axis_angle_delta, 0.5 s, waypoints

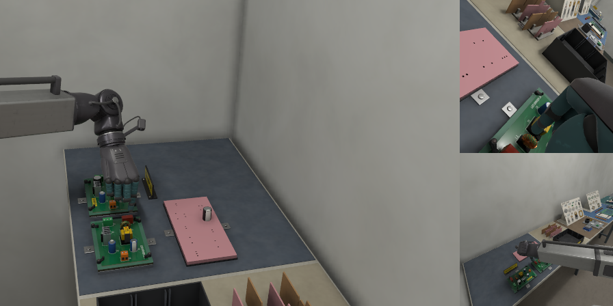R 690 239 77, 1 -1 -100, 20 -98 1, 14, tips 15 24 122, 15 70 123, 7 36 87, -8 31 78, -18 32 70. Base. Camera 565 -830 758, 29 84 -45, 95 -29 8

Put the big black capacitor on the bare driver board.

position: 13.0 -1.1 -0.2; rotation: 0.00 0.01 1.00 34.0; gripper: 1.4; thumb: 0.0 0.0 0.0; index: 0.0 0.0 0.1; middle: -0.1 0.0 -0.1; ring: 0.0 0.0 -0.1; little: 0.0 0.0 0.0
base: 0.0 0.0 0.0
